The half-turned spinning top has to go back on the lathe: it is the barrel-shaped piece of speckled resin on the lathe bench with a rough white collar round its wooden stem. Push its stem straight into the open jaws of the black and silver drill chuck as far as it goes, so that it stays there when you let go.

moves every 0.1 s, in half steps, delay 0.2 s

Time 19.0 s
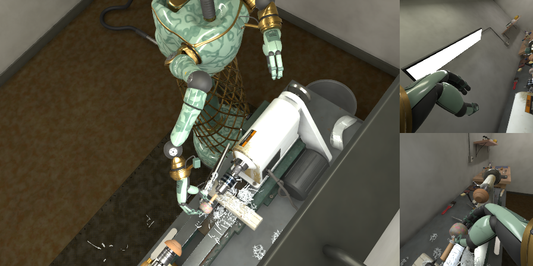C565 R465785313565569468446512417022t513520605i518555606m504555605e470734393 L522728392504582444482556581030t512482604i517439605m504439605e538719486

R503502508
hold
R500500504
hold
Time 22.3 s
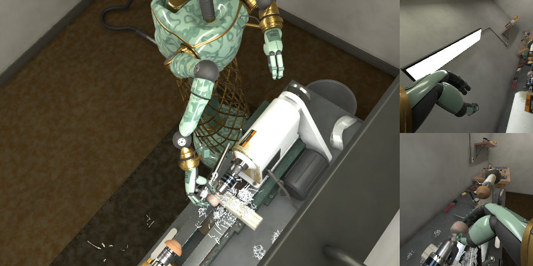C565 R470785319565569467446512417022t513524604i518559607m503560607e475731400 L522728392503583444483556581030t512482604i517439605m504439605e539719487

R497504506t499500500i500502500m500502500
Rt500499500i500503500m500503500 L500502504
R496502504t500497500i500503500m500504500
R494502501t500496500i500504500m500504500
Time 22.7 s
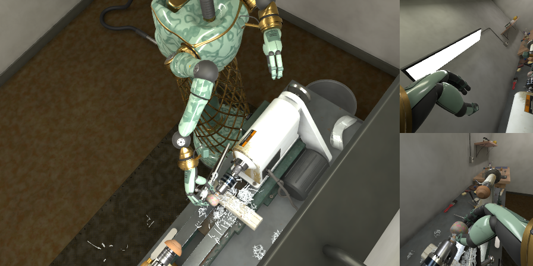C565 R470785320565569468446512417026t513524604i518562607m503562607e474731399 L523728392503583444483556581030t512482604i517439605m504439605e538719486

R494500501t500492500i500506499m500504499
R491496505t500492501i500503499m500502499
R489488509t500495501i500500499m500500499e500498502
R482480518t500497500m500499499e499492508
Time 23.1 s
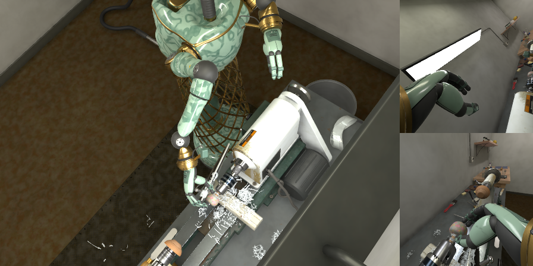C565 R469784320565569468446512417037t513517604i518567606m503566606e473731399 L522728392503583444483556581030t512482604i517439605m504439605e538719486

R477470528
R464458541i500499500
R451452552
R453458548
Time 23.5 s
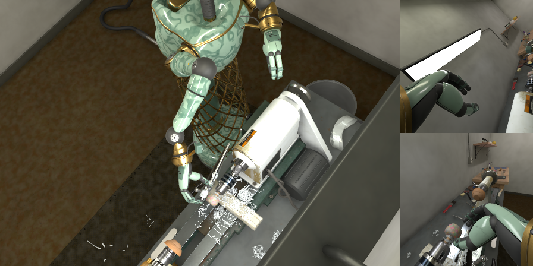C565 R464779323565569468446512417038t512514604i518565605m503565605e471726403 L522728392503583444483556581030t512482604i517439605m504439605e538719486

R465468535
R482484518
hold
hold
